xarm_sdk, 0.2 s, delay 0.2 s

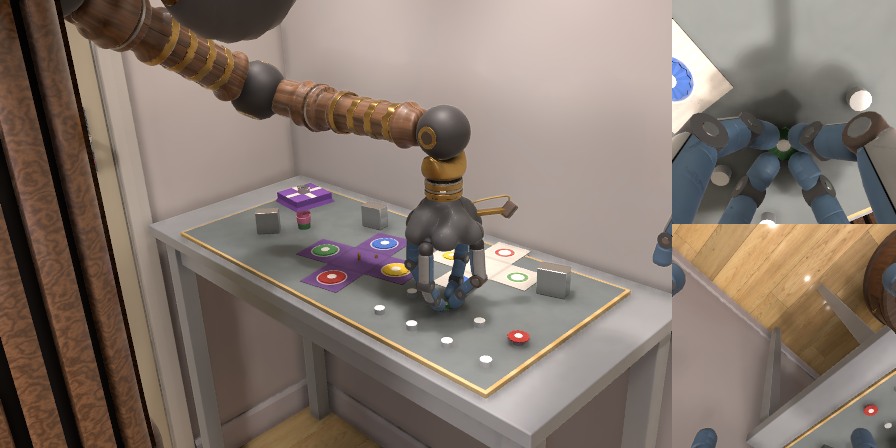R 482 -573 242, 0 0 -100, 0 100 0, 195, tips 0 -110 179, 109 0 179, 0 109 179, -109 0 179. L 515 -100 36, 0 0 -100, 22 -98 0, 18, tips 0 19 177, 19 0 177, 0 -19 177, -19 0 178. Camera -241 -773 598, 57 72 -39, 76 -64 -7
right.set_servo_cartesian([482.4, -572.8, 241.7, 179.9, -0.1, 180.0])
right.set_gripper_position(850)
right.move_thumb(0.0, -109.6, 178.9)
right.move_index(109.4, 0.0, 179.0)
right.move_middle(0.0, 109.4, 179.0)
right.move_ring(-109.4, 0.0, 179.0)
left.set_servo_cartesian([515.3, -99.8, 36.2, -179.9, 0.1, 12.6])
left.set_gripper_position(78)
left.move_thumb(0.0, 18.5, 176.8)
left.move_index(19.1, 0.4, 176.9)
left.move_middle(-0.1, -19.1, 177.1)
left.move_ring(-18.7, 0.5, 177.7)

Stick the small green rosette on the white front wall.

right.set_servo_cartesian([482.6, -572.6, 241.7, 179.9, -0.1, 179.9])
left.set_servo_cartesian([515.4, -100.1, 44.6, -180.0, 0.0, 12.6])
left.set_gripper_position(73)
left.move_thumb(0.0, 18.8, 177.7)
left.move_index(18.2, 0.3, 176.7)
left.move_middle(0.0, -18.3, 177.2)
left.move_ring(-16.5, 0.3, 177.1)
